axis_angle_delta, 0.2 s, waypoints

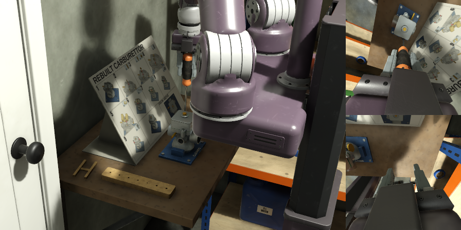R 286 -396 172, -1 1 -100, 22 -97 -1, 50. L 295 -218 262, 0 1 -100, 97 25 0, 33. Base. Camera -191 1050 852, 34 -81 -48, -92 -40 3

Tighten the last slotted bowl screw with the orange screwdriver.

right position: 0.0 0.0 0.0; rotation: -0.32 -0.28 0.90 0.4
left position: 0.1 0.0 -0.1; rotation: 0.00 0.01 -1.00 11.0; gripper: 3.1
base: 0.0 0.0 0.0
